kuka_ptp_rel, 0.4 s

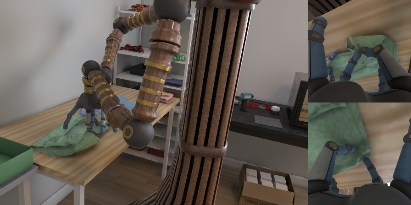R joints 44 78 -140 120 49 -56 -100, 419 -193 798, -1 0 -100, -97 -23 0, 43, tips 0 -31 178, 146 0 158, 0 31 179, -146 0 158. L joints -103 -19 63 125 19 -115 -32, 411 71 884, 0 0 -100, -14 99 0, 0, tips 0 11 178, 116 0 177, 0 -6 174, -115 0 177. Torso joints 478. Base. Camera 54 1207 1427, 6 -95 -32, -99 -9 9

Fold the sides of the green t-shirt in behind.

R: PTP_REL {A1 -0.34, A2 0.07, A3 0.26, A4 -0.56, A5 0.55, A6 0.24, A7 -0.38}
R: GRIP(0.0)
R: SET_thumb({thumb_x 0.0, thumb_y 22.5, thumb_z -11.8})
R: SET_index({index_x -8.6, index_y 0.0, index_z 7.1})
R: SET_middle({middle_x 0.1, middle_y -32.3, middle_z -17.9})
R: SET_ring({ring_x 8.9, ring_y 0.0, ring_z 7.6})
L: PTP_REL {A1 0.04, A2 -0.04, A3 -0.09, A4 0.05, A5 0.01, A6 0.02, A7 0.06}
